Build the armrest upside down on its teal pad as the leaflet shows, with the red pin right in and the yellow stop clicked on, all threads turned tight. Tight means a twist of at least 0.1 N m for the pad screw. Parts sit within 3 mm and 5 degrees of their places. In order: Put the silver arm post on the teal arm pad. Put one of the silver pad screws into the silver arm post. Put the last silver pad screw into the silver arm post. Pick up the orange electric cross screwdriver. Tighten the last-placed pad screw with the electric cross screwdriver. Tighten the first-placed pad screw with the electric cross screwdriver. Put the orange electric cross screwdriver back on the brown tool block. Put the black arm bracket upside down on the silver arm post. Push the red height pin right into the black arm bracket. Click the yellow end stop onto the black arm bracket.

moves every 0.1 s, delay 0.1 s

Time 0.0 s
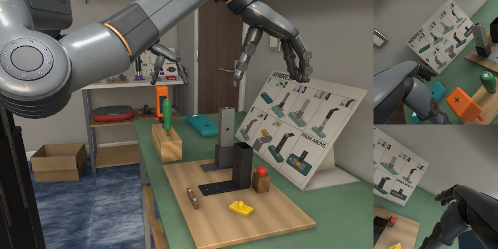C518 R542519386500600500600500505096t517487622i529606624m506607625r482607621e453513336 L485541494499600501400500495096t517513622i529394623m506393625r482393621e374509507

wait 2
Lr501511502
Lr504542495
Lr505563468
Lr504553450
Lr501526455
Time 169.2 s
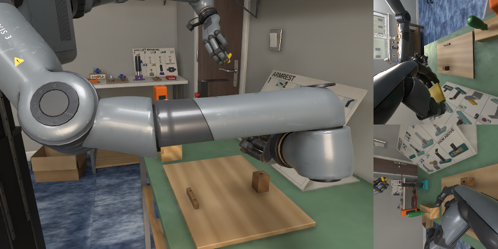C518 R529548389427486567544565562030t517514608i527579610m506544575r487540566e464525333 L531520486557582498527483595042t517479623i527420624m506420625r487458557e432458538

L494510542496487514500
L494511542496486513500
L493512541496486513500t501486497r500499500
L491512541496487514500
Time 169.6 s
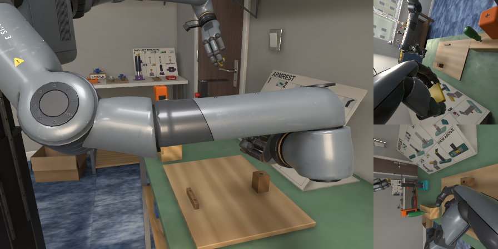C518 R529548389427486567544565562030t517514608i527579610m506544575r487540566e464525333 L527525504540592502509494599042t517479623i527420624m506420625r487458557e430459539

L490512540496487514500
L490513540496487513500
L489514540497487513500
L487515539497487514500
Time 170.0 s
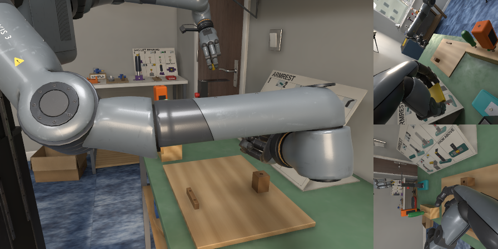C518 R529548389427486567544565562030t517514608i527579610m506544575r487540566e464525333 L522530522520598501490501599042t517479623i527420624m506420625r486457557e430461539

L487516537496487513500
L488517533496488511500e506504499
L491517525498491509500
L496514513500496505500
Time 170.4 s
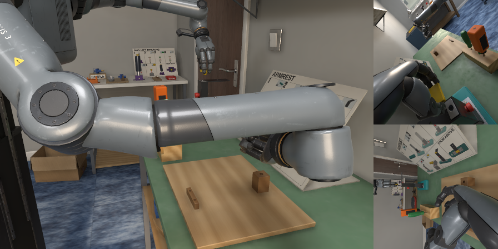C518 R529547389427486567544565562030t517514608i527579610m506544575r487540566e464525333 L515537537503600498472503596042t517479623i527420624m506420625r486457557e432463539

L498510504500499502500
L499504501
hold
hold
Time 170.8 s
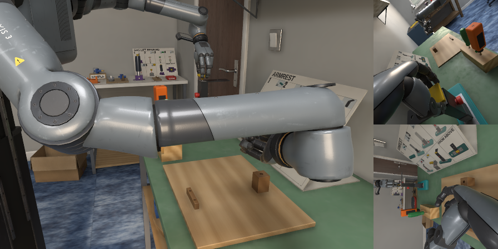C518 R529548389427486567544565562030t517514608i527579610m506544575r487540566e464525333 L514541539500600497470503595042t517479623i527420624m506420625r486457557e433464539

hold
L501499502500501500500
L501497503500503500500
hold
hold
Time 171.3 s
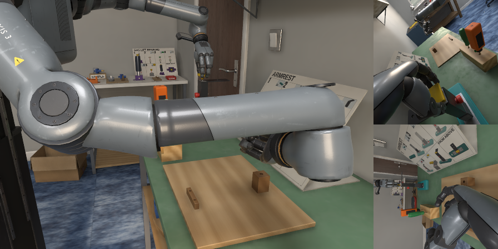C518 R529547389427486567544565562030t517514608i527579610m506544575r487540566e464525333 L515540540499600497472503596042t517479623i527420624m506420625r486457557e434465539

hold
L500500501
L500501501
L500503500
L500505500
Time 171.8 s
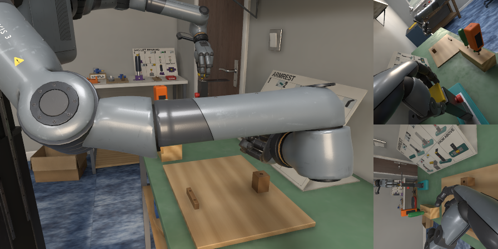C518 R529547389427486567544565562030t517514608i527579610m506544575r487540566e464525333 L515540540499600497472502596042t517479623i527420624m506420625r486457557e434465539

L500505500
L500505500
L500505500
L500500500
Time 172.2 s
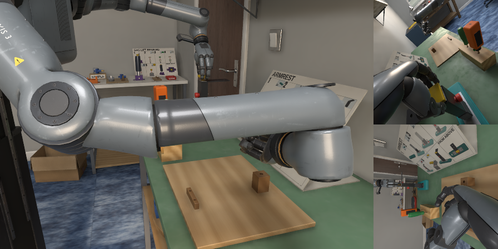C518 R528547389427486567544565562030t517514608i527579610m506544575r487540566e464525333 L515542540500600497472503596042t517479623i527420624m506420624r486457557e435466539

hold
hold
hold
hold
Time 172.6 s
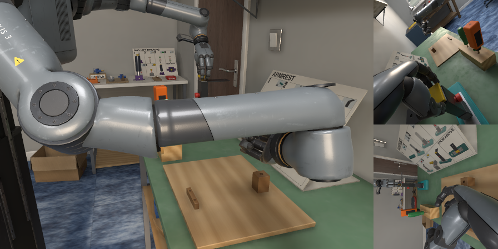C518 R529548389427486567544565562030t517514608i527579610m506544575r487540566e464525333 L515542540499600497472502596042t517479623i527420624m506420624r486457557e435466539

hold
hold
L500499500
L500498499
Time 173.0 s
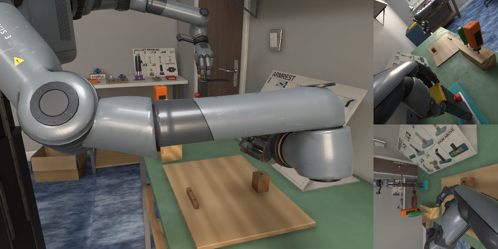C518 R529547389427486567544565562030t517514608i527579610m506544575r487540566e464525333 L515542540499600497472502596042t517479623i527420624m506420624r486457557e435465539

hold
L501499498
L501501498
L501503499
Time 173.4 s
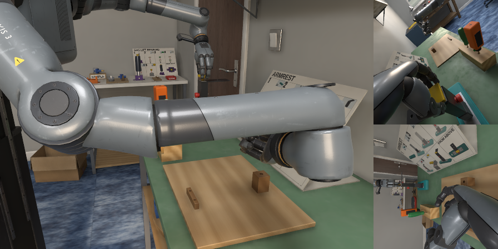C518 R529547389427486567544565562030t517514608i527579610m506544575r487540566e464525333 L515542539499600497472502596042t517479623i527420624m506420624r486457557e435465539

L500505500
L500505500
L500505500
L500505500
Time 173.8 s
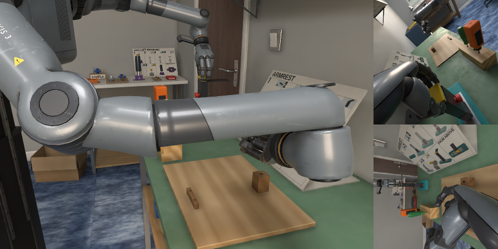C518 R529547389427486567544565562030t517514608i527579610m506544575r487540566e464525333 L515544539499600497472502596042t517479623i527420624m506420625r486457557e435466539

L500505500
L501505500
L501506501
L500500500
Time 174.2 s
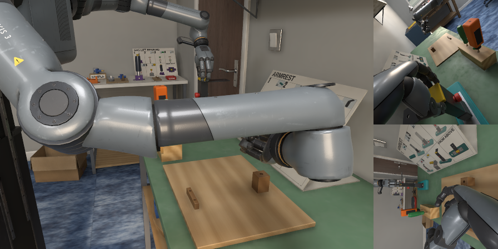C518 R528547389427486567544565562030t517514608i527579610m506544575r487540566e464525333 L515545539500600497472503596042t517479623i527421624m506420624r486457557e436467539

hold
hold
hold
hold
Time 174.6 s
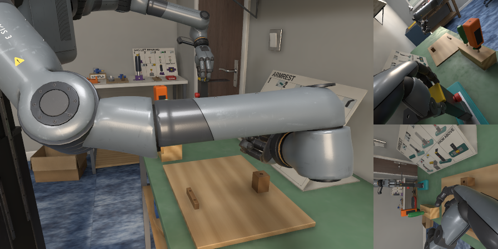C518 R529548389427486567544565562030t517514608i527579610m506544575r487540566e464525333 L515545539499600497472502596042t517479623i527421624m506420624r486457557e435467539

hold
L501502501t501481496i500509499m500509498
L501503501t502469491i499516498m500515496
L500506501t503463487i499519497m500519495
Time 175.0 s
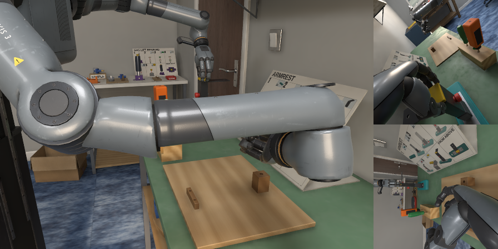C518 R528547389427486567544565562030t517514608i527579610m506544575r487540566e464525333 L515545539500600497472502596042t517479623i527421624m506420624r486457557e436467539

L500510500t504462486i499520496m500520494
L501512500i499520496
L501515501
L501515501t505462485m500519495
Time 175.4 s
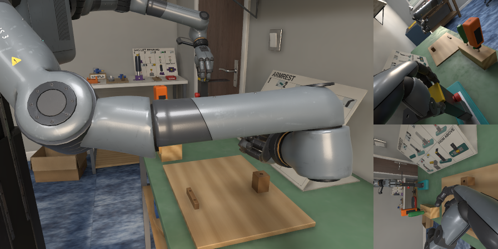C518 R528547388427486567544564562030t517514608i527579610m506544575r487540566e464525333 L515545539500600497472503596041t516478623i526421624m506421624r486457557e436468539

hold
hold
L501510501
L501506501
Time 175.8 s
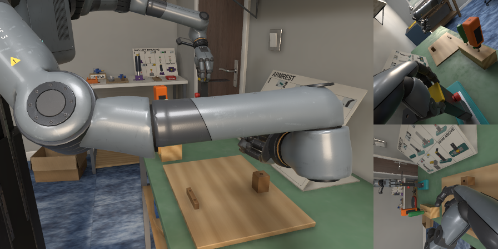C518 R528547388427486567544564562030t517514608i527579610m506544575r487540566e464525333 L515545539500600497472503596041t516478623i526421624m506421624r486457557e436468539

L501502501
L501500501
L501498501
L501496500
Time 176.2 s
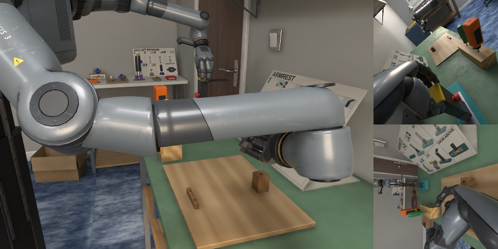C518 R529547389427486567544565562030t517514608i527579610m506544575r487540566e464525333 L515545539499600497472502596041t516478623i526421624m506421624r486457557e435467539

hold
hold
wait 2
L499499499
hold
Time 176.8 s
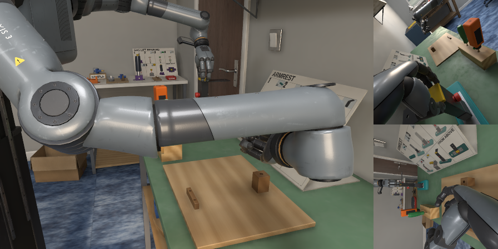C518 R529547389427486567544565562030t517514608i527579610m506544575r487540566e464525333 L515545539499600497472502596041t516478623i526421624m506421624r486457557e435467539

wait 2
Lt504465488i499518497m500518495
Lt502484496i499508499m500508498
Lt500501500i500499500m500500501
L500499500m500499500
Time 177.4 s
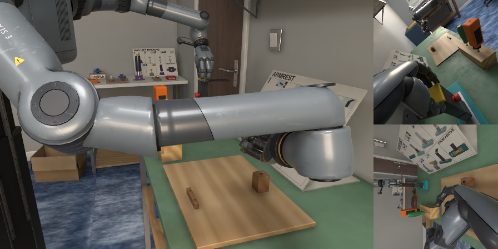C518 R529547389427486567544565562030t517514608i527579610m506544575r487540566e464525333 L515545539499600497472502596042t516479623i527421624m506420624r486457557e435467539

Lt500501500i500498500m500498500
Lt500501500i500498500
Lt500503500i500496500m500497500
Lt500514500i501491500m500491500r500502504
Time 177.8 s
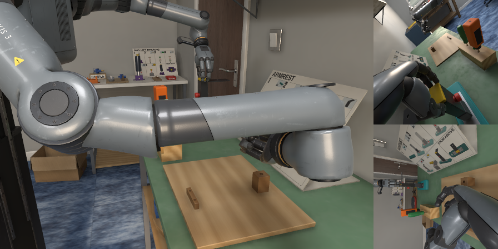C518 R529547389427486567544565562030t517514608i527579610m506544575r487540566e464525333 L515545539500600497472502596048t516481623i527417624m506418625r486457557e435467539

Lm500491500r500501505
Lt501510500i500496500m500495500r500501505
Lt501503500i500501500m500501500r500501505
Li500503500m500503500r500501505
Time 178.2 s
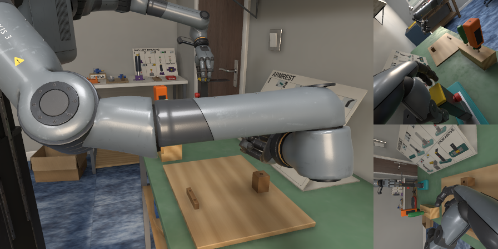C518 R529547389427486567544565562030t517514608i527579610m506544575r487540566e464525333 L515545539500600497472502596067t517494623i527411624m506410625r487459563e435467539

Lr500501504
L500495500
L500489501
L499479502
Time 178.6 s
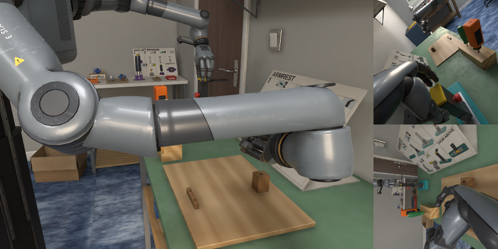C518 R529548389427486567544565562030t517514608i527579610m506544575r487540566e464525333 L515543539500600497472502596065t517494623i527413624m506412625r487460566e435466539

L496470503
L489468511
L481473520
L475479528
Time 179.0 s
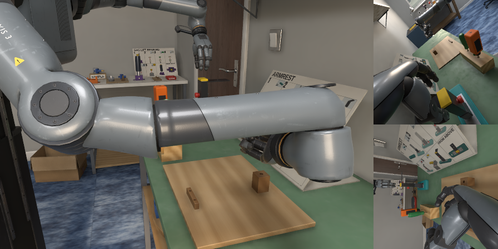C518 R529548388427486567544565562030t517514608i527579610m506544575r487540566e464525333 L511530544500600498472502596065t517494623i527413624m506412625r487460566e429462540

L471484533500500500500
L475488529
L482492520
L490495510
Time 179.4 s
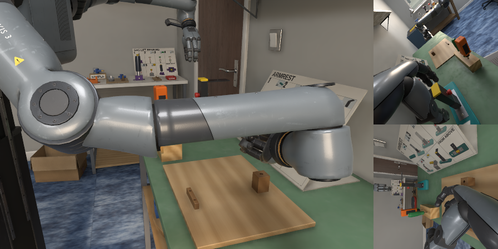C518 R528547389427486567544565562030t517514608i527579610m506544575r487540566e464525333 L500525555500600498472502596065t517494623i527413624m506413625r487460566e423459540

hold
hold
hold
hold
